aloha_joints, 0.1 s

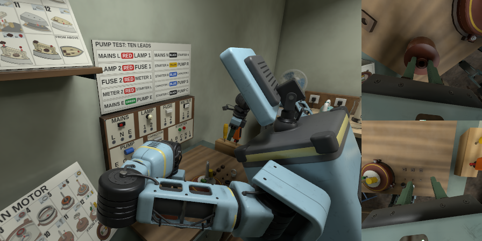R joints 151 61 -105 129 -80 82 51, 428 -248 217, 24 6 -97, 26 -96 0, 46. L joints 131 50 -106 121 -85 81 10, 429 211 100, -1 0 -100, -87 -50 1, 29. Torso joints 394. Base. Camera -31 664 651, 63 -70 -33, -74 -67 1
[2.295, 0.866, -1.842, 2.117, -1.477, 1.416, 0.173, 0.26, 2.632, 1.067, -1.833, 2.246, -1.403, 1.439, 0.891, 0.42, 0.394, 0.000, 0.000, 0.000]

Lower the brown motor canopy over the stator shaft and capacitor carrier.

[2.321, 0.869, -1.818, 2.116, -1.440, 1.447, 0.169, 0.00, 2.632, 1.068, -1.833, 2.247, -1.403, 1.439, 0.891, 0.42, 0.394, 0.000, 0.000, 0.000]
